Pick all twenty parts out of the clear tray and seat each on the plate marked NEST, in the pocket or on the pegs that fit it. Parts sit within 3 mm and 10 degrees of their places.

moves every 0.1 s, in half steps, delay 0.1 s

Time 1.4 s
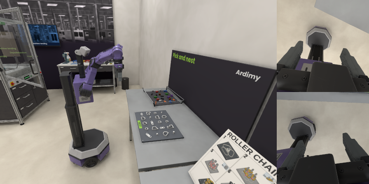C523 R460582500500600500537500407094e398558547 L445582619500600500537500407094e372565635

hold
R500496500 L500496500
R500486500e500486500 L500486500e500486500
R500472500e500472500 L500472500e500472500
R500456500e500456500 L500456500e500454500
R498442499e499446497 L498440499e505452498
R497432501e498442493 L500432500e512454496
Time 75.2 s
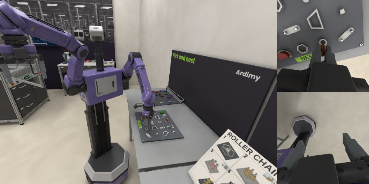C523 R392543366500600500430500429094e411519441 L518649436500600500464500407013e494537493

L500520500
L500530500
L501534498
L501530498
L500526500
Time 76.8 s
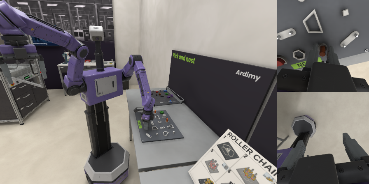C523 R392543365500600500430500429094e411519441 L519657436500600500464500407024e495542490

L515434523500502500500
L533420549500506500500
L554432587500518500500
L574456619500532500517
L586480638500546500500
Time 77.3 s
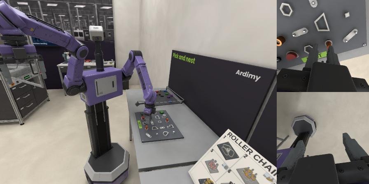C523 R392544365500600500430500429094e411519441 L523645442500600500461500408024e496533498

L592494645500554500500
L592500647502560501500e571486615
L590502646502562501500
L589502648503562499500
L589502648501562498500
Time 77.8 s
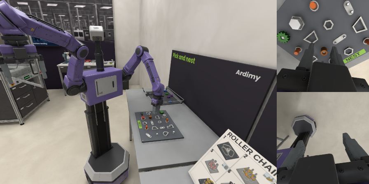C523 R392543365500600500430500429094e411519441 L541642470500600499431499428041e509528520

L592502647501562498500
L592502647500562500500
L592502647502562501500e535534633
L593502647503562499500e526542632
L592502647503562499500
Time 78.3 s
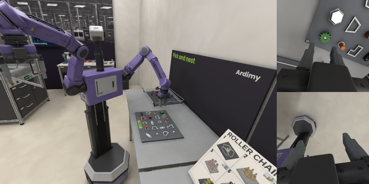C523 R392543366500600500430500429094e411519441 L559642499500600499407499463041e518531546

L593502649501562498500
L591504648501562498500e505540581
L592508647501560498500e505528547
L585520640503552499500e511520515
L580530627503540499500e520524499
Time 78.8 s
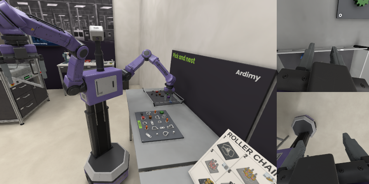C523 R392543366500600500430500429094e411519441 L578643528499600499400500506041e521540568

L562534601503524499500e523524492
L546534571e520524493
L525522542
L512510520501502498500
hold
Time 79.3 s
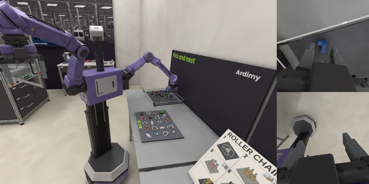C523 R393543366500600500430500429094e411519441 L590649547499600500403499524041e525545568

hold
L500500500
hold
L500508500
L500518500
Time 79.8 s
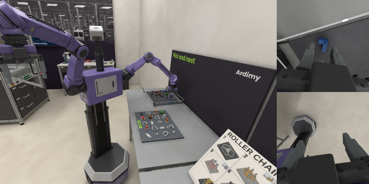C523 R392543366500600500430500429094e411519441 L590649548500600500403500525041e525545568

L500532500
L500542500
L500542500
L500536500
L500524500
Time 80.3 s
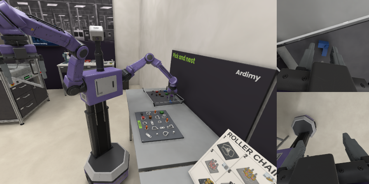C523 R392543366500600500430500429094e411519441 L590655548500600500403500525041e527548567

hold
hold
hold
L500500500500500500460
hold
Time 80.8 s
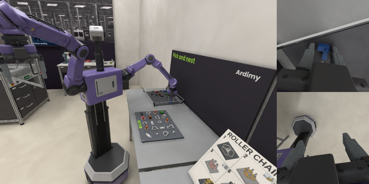C523 R392543366500600500430500429094e411519441 L590658548500600500403500525041e528550567

hold
hold
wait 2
L500480500
L499458497
L495428479500498500500
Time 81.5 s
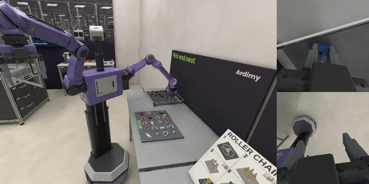C523 R393543366500600500430500429094e411519441 L590657548500600500403500524026e528550567

L487414454500492500500
L478426412500472500500
L472452378502450501500
L467478357502430501500
L466494348499416502500
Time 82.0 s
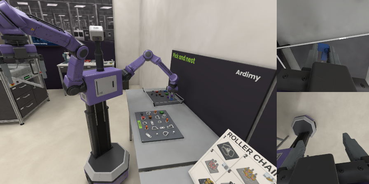C523 R392543366500600500430500429094e411519441 L587643534500600500400500508026e524540560

L466500350499410502500
L465500352497408501500
L465500352500408500500
L465500352500406500500
L466500350500406500500
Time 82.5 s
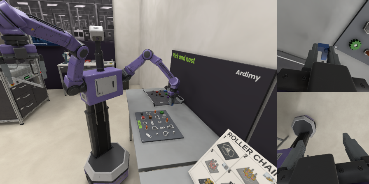C523 R392543366500600500430500429094e411519441 L580643504500600501415500447026e522535534

L466500350498406499500
L467500350498406499500
L467500352498406499500
L467502352500406500500
L467506352498410499500
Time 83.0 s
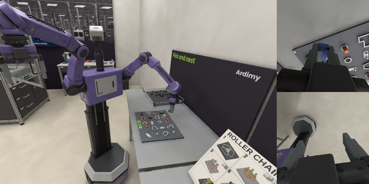C523 R392543366500600500430500429094e411519441 L573643474500600501466501406026e515538509

L467518357498420499500
L471530369498436499500
L477536397497458501500
L484534430498476499500
L493524463
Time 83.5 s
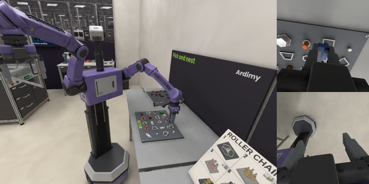C523 R392543365500600500430500429094e411519441 L566648447500600501513501401026e509550492

hold
hold
hold
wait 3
L502512501
L502526501
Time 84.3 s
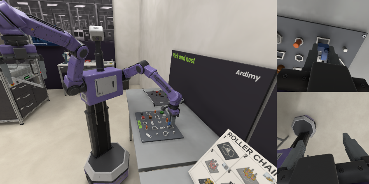C523 R392543365500600500430500429094e411519441 L566650444500600500515500401026e509554490

L501534503
L500534500
L500528500
L500522500
L500514500
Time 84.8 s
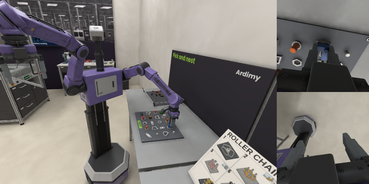C523 R393543365500600500430500429094e411519441 L566656444500600500515500401026e510557489

hold
hold
hold
L499502502501500503511
hold
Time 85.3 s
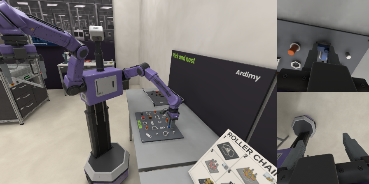C523 R392543366500600500430500429094e411519441 L566658444501600500515500401026e510558488

hold
L500498500500500500500
L500488500
L500470500
L504450517
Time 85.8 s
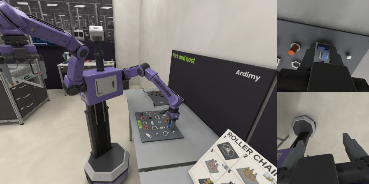C523 R392543365500600500430500429094e411519441 L566657444500600500515500401037e511558489

L509434549500498500500
L517436590500494500500
L523454629500488500500
L526476656500482500500
L530492668500478500500
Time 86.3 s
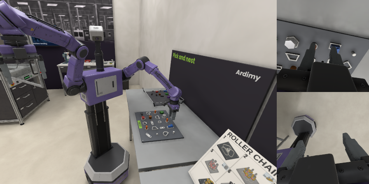C523 R392543365500600500430500429094e411519441 L569646458500600500519500402037e509547495

L530498672500474500500
L531500670502474501500
L529500670502472501500
L529500670502472501500
L529500670500472500500
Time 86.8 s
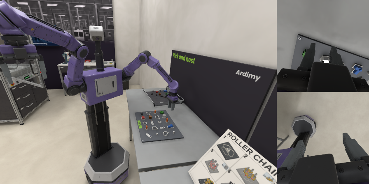C523 R392543365500600500430500429094e411519441 L575646493500600500536500407037e513537509

L531500670500474500500
L531500670500474500500
L531500670502474501500
L529500670502474501500
L531500670502474501500
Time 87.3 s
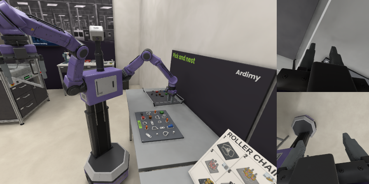C523 R392543366500600500430500429094e411519441 L582646527500600499553499415037e519534526

L531502670502474501500
L531502670502472501500
L529506665503476499500
L528512656501480498500
L524518633501488498500
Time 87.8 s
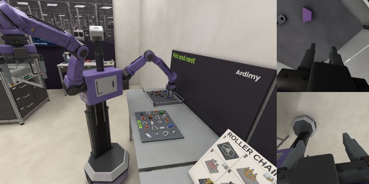C523 R392543366500600500430500429094e411519441 L588646561500600500568500426037e525538542

L517520601
L512516563
L506510530503498499500
L503502510
hold
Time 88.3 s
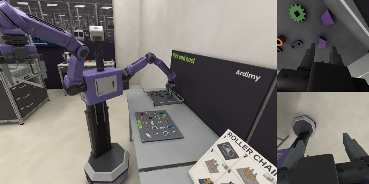C523 R393543366500600500430500429094e411519441 L591649578500600500571500429037e529544553

L500498500500500500500
hold
hold
L500512500
L498524499
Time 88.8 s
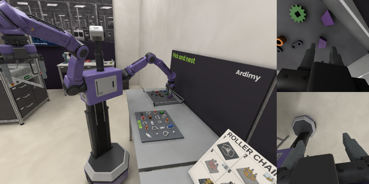C523 R392543366500600500430500429094e411519441 L591649579500600500571500429037e529544553

L498538499
L500544500
L499540502
L499530502
L500518500
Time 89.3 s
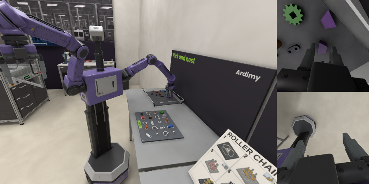C523 R393543366500600500430500429094e411519441 L591657579500600500571500429037e531548554

hold
hold
L500500500500498500463
hold
hold
